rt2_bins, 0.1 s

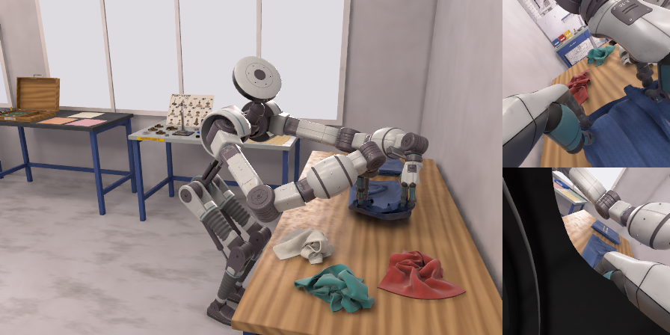R 751 -178 923, 0 -1 -100, -25 97 -1, 1, tips 21 47 154, 30 68 155, 5 68 155. L 920 -132 921, 0 0 -100, -24 97 0, 0, tips 21 -41 153, 30 -61 154, 4 -60 154. Base. Camera 1130 -1802 1587, -46 83 -31, 87 48 0

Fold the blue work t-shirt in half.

0 124 133 136 128 128 128 255 128 128 128 128 128 128 128 128 128 126 133 137 128 128 128 255 128 128 128 128 128 128 128 128 128 128 128 128
